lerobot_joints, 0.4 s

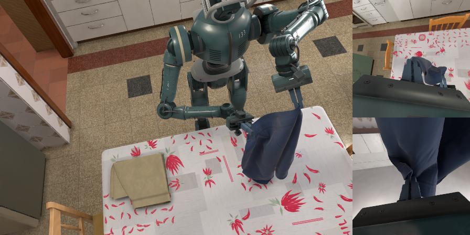R joints 39 26 -66 109 110 55 -100, 538 -32 403, 86 20 47, -9 96 -25, 3. L joints 135 9 -106 63 97 -90 31, 581 82 615, 58 20 -79, -18 -92 -36, 3. Torso joints 485. Base. Camera 997 -340 1404, -52 2 -85, 22 97 -11
{"right_j1.pos": 39.4, "right_j2.pos": 25.6, "right_j3.pos": -65.8, "right_j4.pos": 108.9, "right_j5.pos": 110.1, "right_j6.pos": 55.2, "right_j7.pos": -99.8, "right_grip.pos": 3, "left_j1.pos": 134.9, "left_j2.pos": 9.4, "left_j3.pos": -106.3, "left_j4.pos": 63.1, "left_j5.pos": 97.2, "left_j6.pos": -89.6, "left_j7.pos": 31.2, "left_grip.pos": 3, "t1.pos": 485.3, "forward.pos": 0.0, "left.pos": 0.0, "turn_left.pos": 0.0}

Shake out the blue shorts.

{"right_j1.pos": 44.0, "right_j2.pos": 35.6, "right_j3.pos": -66.9, "right_j4.pos": 110.4, "right_j5.pos": 106.0, "right_j6.pos": 43.2, "right_j7.pos": -94.0, "right_grip.pos": 1, "left_j1.pos": 134.9, "left_j2.pos": 12.5, "left_j3.pos": -105.9, "left_j4.pos": 68.0, "left_j5.pos": 95.6, "left_j6.pos": -87.6, "left_j7.pos": 25.7, "left_grip.pos": 5, "t1.pos": 485.3, "forward.pos": 0.0, "left.pos": 0.0, "turn_left.pos": 0.0}
